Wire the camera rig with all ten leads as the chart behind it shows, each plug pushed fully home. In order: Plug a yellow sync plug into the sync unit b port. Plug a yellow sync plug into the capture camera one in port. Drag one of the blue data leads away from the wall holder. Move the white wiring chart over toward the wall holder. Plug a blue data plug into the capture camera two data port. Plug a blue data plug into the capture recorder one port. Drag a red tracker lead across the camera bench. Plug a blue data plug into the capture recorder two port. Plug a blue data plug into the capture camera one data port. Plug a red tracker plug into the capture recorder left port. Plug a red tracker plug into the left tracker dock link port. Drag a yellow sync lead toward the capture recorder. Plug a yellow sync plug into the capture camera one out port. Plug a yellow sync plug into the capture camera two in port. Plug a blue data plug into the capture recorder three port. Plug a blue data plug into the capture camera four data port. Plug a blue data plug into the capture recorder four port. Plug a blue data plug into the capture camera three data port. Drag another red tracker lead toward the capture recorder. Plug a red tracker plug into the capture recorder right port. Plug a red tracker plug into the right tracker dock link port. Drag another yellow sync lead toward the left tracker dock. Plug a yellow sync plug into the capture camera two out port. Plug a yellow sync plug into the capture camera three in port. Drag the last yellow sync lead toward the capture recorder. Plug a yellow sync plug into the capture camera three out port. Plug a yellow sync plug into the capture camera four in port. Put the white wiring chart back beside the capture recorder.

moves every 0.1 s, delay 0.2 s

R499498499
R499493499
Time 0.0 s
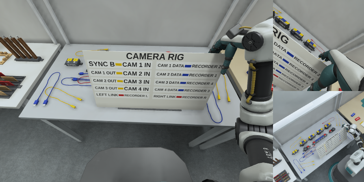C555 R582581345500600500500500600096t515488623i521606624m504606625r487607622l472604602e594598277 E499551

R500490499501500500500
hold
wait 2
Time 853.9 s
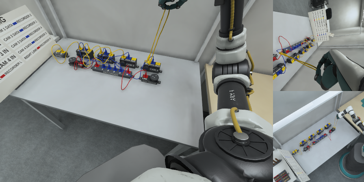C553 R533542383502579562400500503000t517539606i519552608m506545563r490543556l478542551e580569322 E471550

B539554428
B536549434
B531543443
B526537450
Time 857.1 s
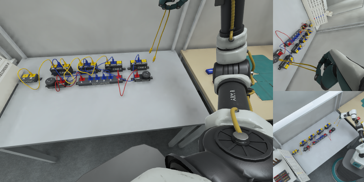C553 R533543383502579562400500503000t517539606i519552608m506545563r490543556l478542551e581569322 E471550

hold
hold
hold
hold
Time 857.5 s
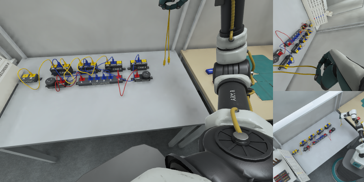C553 R533543383502579562400500503000t517539606i519552608m506545563r490543556l478542551e581569322 E471550

hold
hold
hold
hold
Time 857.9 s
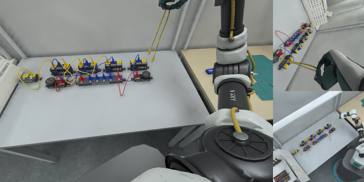C553 R533543383502579562400500503000t517539606i519552608m506545563r490543556l478542551e581569322 E471550

hold
hold
hold
hold
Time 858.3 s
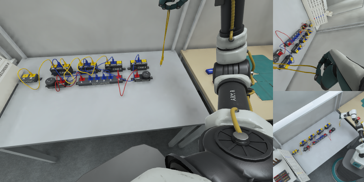C553 R533543383502579562400500503000t517539606i519552608m506545563r490543556l478542551e581569322 E471550

hold
hold
hold
hold
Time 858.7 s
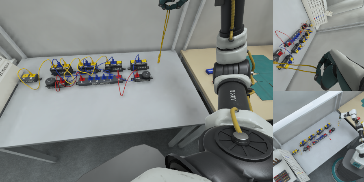C553 R533543383502579562400500503000t517539606i519552608m506545563r490543556l478542551e581569322 E471550

hold
hold
hold
hold
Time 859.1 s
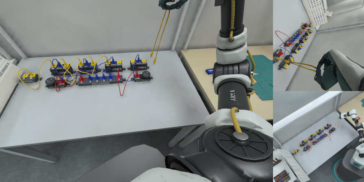C553 R533543383502579562400500503000t517539606i519552608m506545563r490543556l478542551e581569322 E471550

hold
hold
hold
hold
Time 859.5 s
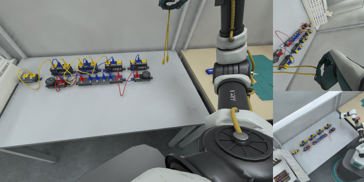C553 R533543383502579562400500503000t517539606i519552608m506545563r490543556l478542551e581569322 E471550

hold
hold
hold
hold
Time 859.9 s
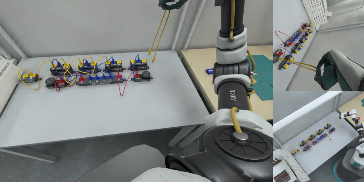C553 R533543383502579562400500503000t517539606i519552608m506545563r490543556l478542551e581569322 E471550

hold
hold
hold
hold
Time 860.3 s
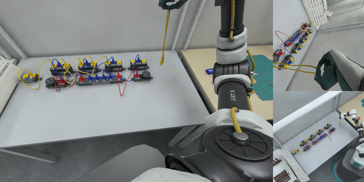C553 R533543383502579562400500503000t517539606i519552608m506545563r490543556l478542551e581569322 E471550

hold
hold
hold
hold
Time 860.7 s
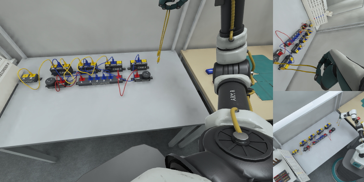C553 R533543383502579562400500503000t517539606i519552608m506545563r490543556l478542551e581569322 E471550

hold
R504501497503503495500
R510504495506507490500
R518509493508511485500
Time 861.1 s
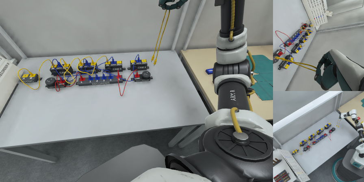C553 R534543383504578562400502504000t517539606i519552608m506545563r490543556l478542551e581569322 E471550

R523512493510514481500
R529517493512517477500
R532519493513518475500
R533520492513518476500
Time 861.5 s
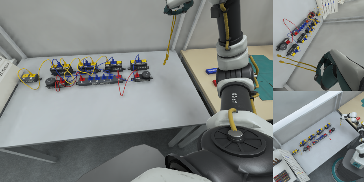C553 R543548382532566568405523522000t517539606i519552608m506545563r490543556l478542551e585573318 E471550

R531518492511517478500
R530516493510516479500
R528517494509515480500
R530519494508516480500e513512480
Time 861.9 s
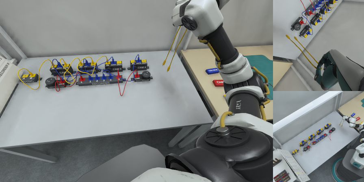C553 R557555379564541565424544547000t517539606i519552608m506545563r490543556l478542551e591578311 E471550

R532521493507516480500e515509478
R534525491504517480500e520501477
R533529490502516480500e519500477
R529534490498514483500
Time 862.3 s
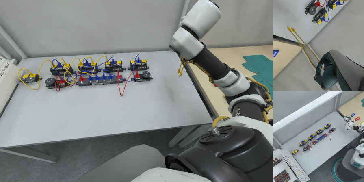C553 R571563376584516552449556565000t517539606i519552608m506545563r490543556l478542551e597581302 E471550

R521537490495510488500
R503536488492503497500
R485534486491497505500
R472530486489493513500
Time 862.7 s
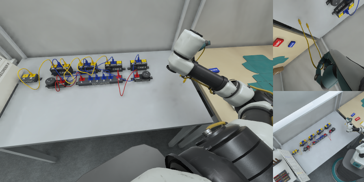C553 R580576371592503540468567567000t517539606i519552608m506545563r490543556l478542551e601583295 E471550

R467527489487492517500
R465526491484493519500
R464528491481494521500e496499507
R464528488480494520500e501490507
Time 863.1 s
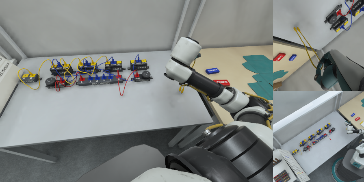C553 R569588367585527546450569552000t517539606i519552608m506545563r490543556l478542551e598589295 E471550

R466527485479494518500e506484506
R468528483480493516500e504492505
R469528483481493514500e500498502
R470528483483491513500e501502500
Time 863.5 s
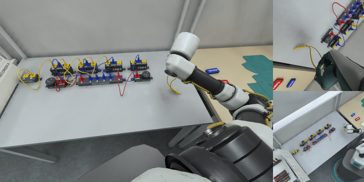C553 R557601362571558540430565529000t517539606i519552608m506545563r490543556l478542551e598586297 E471550

R471528484485490512500
R471529484488489512500
R471532484490489512500
R472534485491489513500
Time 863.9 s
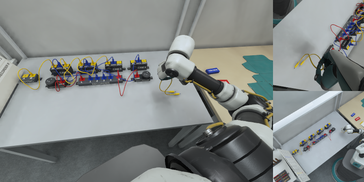C553 R546613355555576535418556507000t518539606i519552608m506545563r490543556l478542551e598588295 E471550

R473537486492488514500
R476536488493489515500
R477536489494491516500
R479537490495494516500
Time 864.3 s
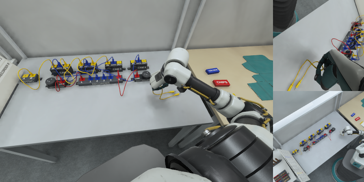C553 R535628350535588533409541489000t518539606i519552608m506545563r490543556l478542551e598593290 E471550

R480537490495495517500
R483536490496497516500
R485534492497499516500
R488530493498501514500
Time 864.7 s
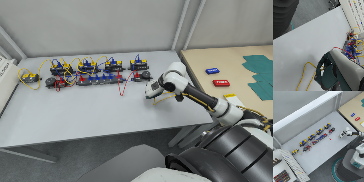C553 R527642346513595529404519480000t518539606i519552608m506545563r490543556l478542551e599597284 E471550

R491524495498502512500
R493518497498502508500
R495513498499502506500
R496507498
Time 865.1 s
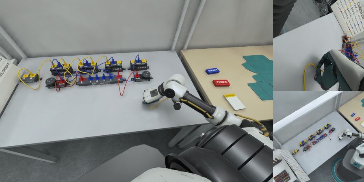C553 R523653344498597526402503482000t518539606i519552608m506545563r490543556l478542551e598602278 E471550

hold
hold
hold
hold
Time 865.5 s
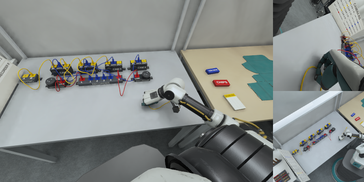C553 R522655344496597526401500483000t518539606i519552608m506545563r490543556l478542551e597603276 E471550

hold
R499499500
R498499501
hold
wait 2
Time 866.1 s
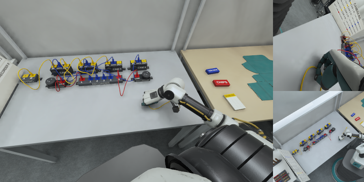C553 R522655344496597526401500483000t518539606i519552608m506545563r490543556l478542551e596604277 E471550

Ri503484489
Rt502511493i502490492m500500502r500499502l500499501
Rt501500498i500502498m500500506r500496504l501498505
Rt500492501i498510500m500497509r500498508l501497506
Rt500491501i498511500m500499508r500499507l500499506
Ri498509501m500499504l500500504
Ri500503500m500501502r500500502
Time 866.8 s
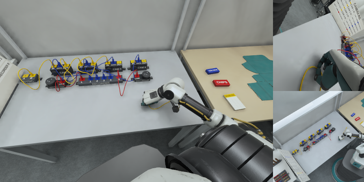C553 R522655344496597526402500483000t518535606i519558607m506542570r490540562l479539556e596604277 E471550

Rm500501502
Rl500500501
R499498500
R499495500
R499489499
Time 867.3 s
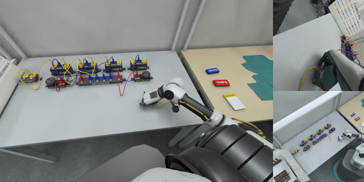C553 R522655344496597526402500483008t518530607i518563608m506543574r490540566l479539559e596604276 E471550

R499482499
R500474499
R499470500
R499477500
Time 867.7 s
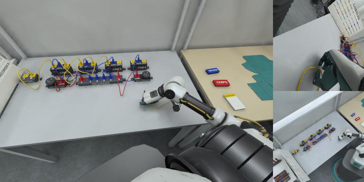C553 R522652344496597526402500483008t518530607i518563608m506544575r490540566l478539560e599600278 E471550

hold
hold
hold
hold
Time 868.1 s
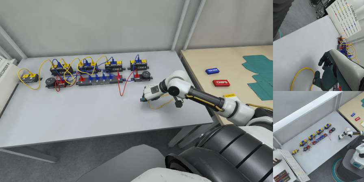C553 R522644344496597526401501483008t518530607i518563608m506544575r490540566l478539560e604588284 E471550

Rt500498504i498504506
Rt500486514i497517516
Rt501470517i497532516
Rt498465511i499534507
Rt499473502
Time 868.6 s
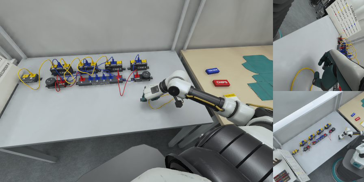C553 R522644344496597526401500483024t518521617i515576621m506544575r490540566l478539560e604588284 E471550

Rt498486498i501509498
Rt498495499
hold
Ri500501500
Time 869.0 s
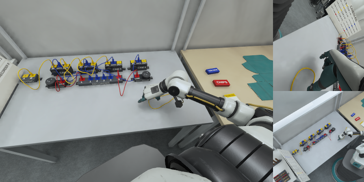C553 R522644344496597526401500483071t516489623i515605624m506544575r490540566l478539560e604588284 E471550

hold
hold
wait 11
R502495503501503498500t500511501i500482502
R506492508503507494500
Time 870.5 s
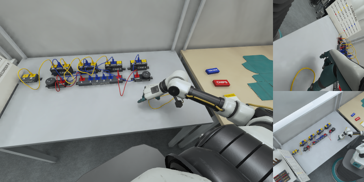C553 R522644344496597526402500483072t515488623i515606624m506544575r490540566l478539560e604588284 E471550

R512491513504513490500t500514500i500486500
R518493516505518487500t500512500i500489500
R524494518505522486500t500513500i500488500
R529495519506525486500t500514500i500488500
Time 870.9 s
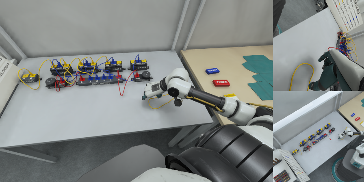C553 R527641349510595529401512498045t515505624i515585625m506544575r490540566l478539560e604589284 E471550

R532495519508527488500t500512500i500488500
R534496519510530490500t500510500i500488500
R534497519512533493500t500509500i500495500
R535498519514536495500t500509500i500495500
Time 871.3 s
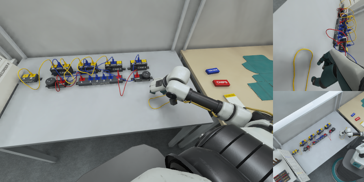C553 R540640356535589529409525533022t515520624i515569626m506544575r490540566l478539560e603592281 E471550

R536498519515537497500t500501500i500495499m500500499
R537498519515537500500t501510497i502484496m500500497r500500498l501500498
R535498519515535502500t500503499i500497499m499500500r500500501l501500500
R533499517515532503500t501513497i501491497m500500499r500500499l500500499
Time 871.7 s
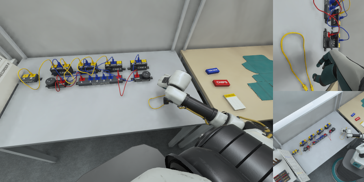C553 R555639363551583523436518575010t515527624i516560624m506544573r490540565l479539559e599601276 E471550

R525499513513525503500t500499501i499508502m500500501r500500501l500500501
R519498508510518502500t500504499i500497499r500500499l500500499
R510498504506510501500t500495502i499508502m500500501r500500501l500500501
hold
